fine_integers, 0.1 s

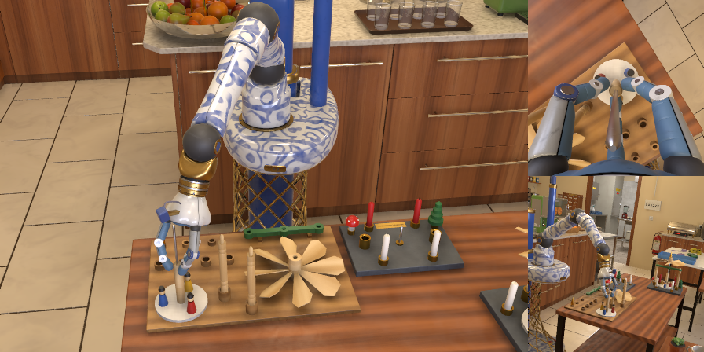R 713 -126 114, 41 -17 -90, -76 -61 -23, 20, tips 0 -18 147, 14 8 147, -16 9 147. Base. Camera 1608 121 901, -84 -7 -53, -8 100 0
71338,-12572,11360,-27000,13738,-7049,1998,0,-1850,14677,1418,842,14738,-1647,942,14688,0,0,0

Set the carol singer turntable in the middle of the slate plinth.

71326,-12542,11377,-26999,13725,-7067,176,0,-1350,14677,1066,594,14635,-1150,643,14690,-1,8,1
